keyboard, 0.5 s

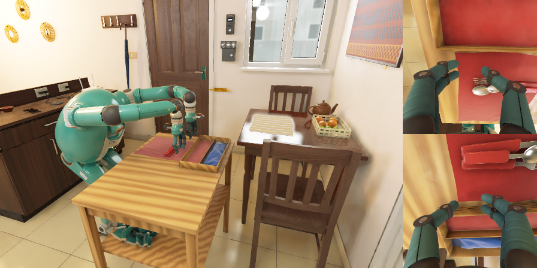R -126 535 1066, 2 100 -1, 31 1 95, 41, tips 0 -30 146, 12 28 146, -12 28 147. L -63 531 1246, 4 100 -1, -33 0 -94, 40, tips 0 30 145, 12 -28 147, -12 -28 147. Base. Camera 1356, 0 39 92, 100 1 0

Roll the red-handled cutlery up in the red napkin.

R> d1 f1 w1 L> f1 q1 x1
